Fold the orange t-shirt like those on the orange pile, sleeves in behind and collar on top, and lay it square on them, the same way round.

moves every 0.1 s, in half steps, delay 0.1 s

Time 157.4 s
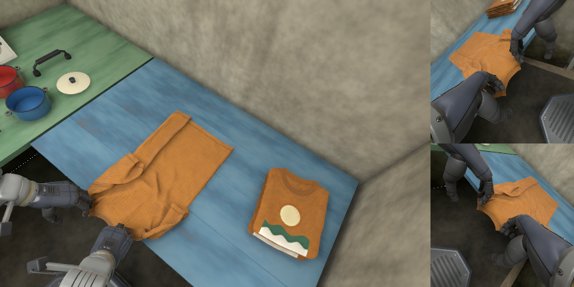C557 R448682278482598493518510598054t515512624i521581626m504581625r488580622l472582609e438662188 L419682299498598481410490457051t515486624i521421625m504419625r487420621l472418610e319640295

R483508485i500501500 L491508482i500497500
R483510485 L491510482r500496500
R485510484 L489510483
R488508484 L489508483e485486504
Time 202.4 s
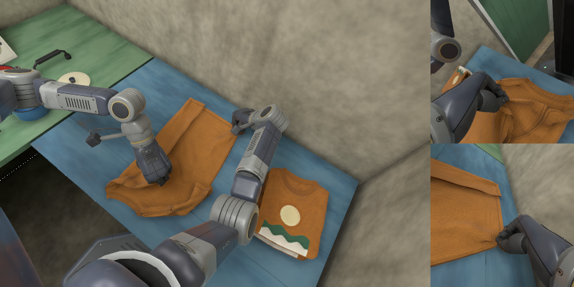C557 R541684382500600501458499591000t515546624i522551626m503553626r487547621l472549610e526636288 L473669323498600503446497584000t512455623i521455624m501450627r487453621l472451609e390629366

L511540494
L508538497500504500500
L506534498500504500500e508504497
L503530498500504500500
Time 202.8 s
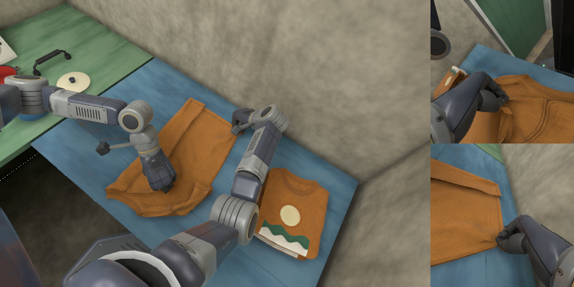C557 R541684382500600501458499591000t515546624i522551626m503553626r487547621l472549610e526636288 L476678322498600503449496586000t512455623i521455624m501450627r487453621l472451609e392632364

L502526499
hold
hold
L499502498
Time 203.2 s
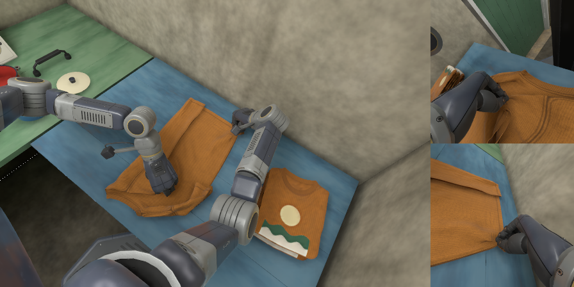C557 R541684382500600501458499591000t515546624i522551626m503553626r487547621l472549610e525636288 L476683321498600503450496587000t512455623i521455624m501450627r487453621l472451609e393633363

hold
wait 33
L496502501
L492502503
L491502505
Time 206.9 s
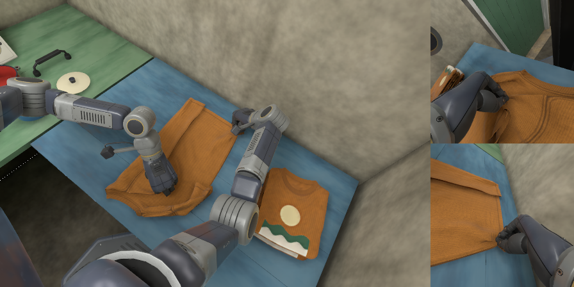C557 R541684382500600501458499591000t515546624i522551626m503553626r487547621l472549610e525636288 L476683322498600503450496587000t512455623i521455624m501450627r487453621l472451609e393633363

L489504506
L489504506
L488502507
L489502509
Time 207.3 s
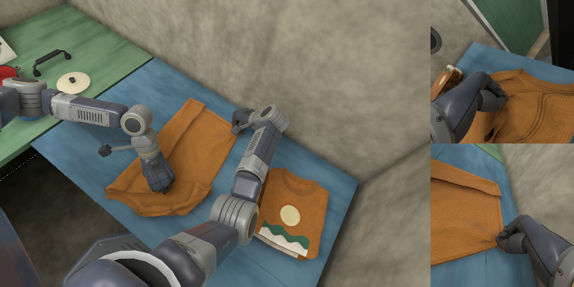C557 R541684382500600501458499591000t515546624i522551626m503553626r487547621l472549610e525636288 L474683323498600503450497587000t512454623i521455624m501450627r487453621l472451609e391633363

L491504507
L491504505
L491502505
L494502502
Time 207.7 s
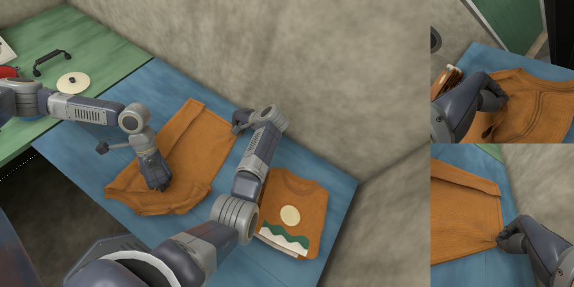C557 R541684382500600501458499591000t515546624i522551626m503553626r487547621l472549610e525636288 L472683325498600503450497587000t512454623i521455624m501450627r487453621l472451609e388633362

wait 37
Lt507470484
Lt506479490i499508496m503508495r500496501l499496500
Lt504499498i500493501m502495498r500489501l497487501
Lt503519502i501477503m502485499r499480501l499478501
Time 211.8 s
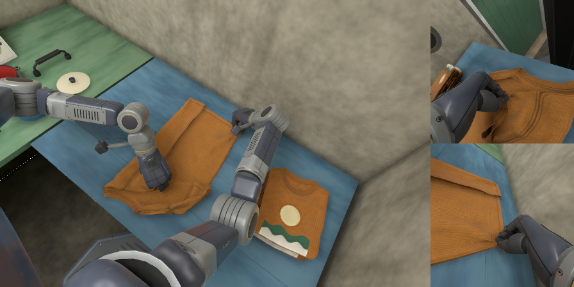C557 R541684382500600501458499591000t515546624i522551626m503553626r487547621l472549610e525636288 L472683325498600503450496587000t512454623i521454624m501449627r487452621l472451609e387633362

Lt502525502i499480501m501486499r500485500l501481500
L499502498t502525503m502485499r501492499
Li499492499r501493499l502495499
Lt500508500m501496500
